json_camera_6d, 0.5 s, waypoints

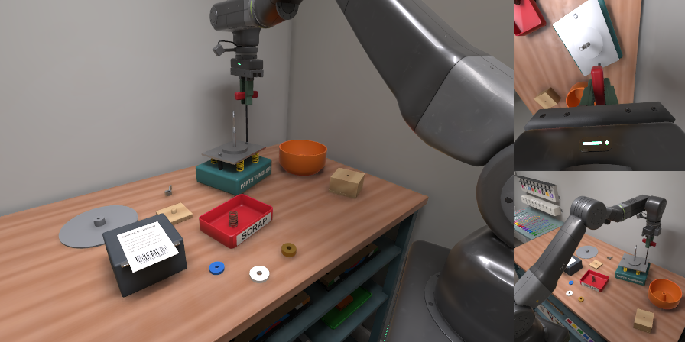R -32 -219 853, -1 91 42, -57 -35 74, 16. Base. Camera 402, 0 -91 -42
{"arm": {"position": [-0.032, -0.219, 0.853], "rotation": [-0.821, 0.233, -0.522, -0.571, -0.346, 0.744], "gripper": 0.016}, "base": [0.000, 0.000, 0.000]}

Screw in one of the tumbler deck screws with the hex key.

{"arm": {"position": [-0.032, -0.218, 0.854], "rotation": [-1.000, 0.001, -0.012, -0.012, -0.418, 0.908], "gripper": 0.000}, "base": [0.000, 0.000, 0.000]}
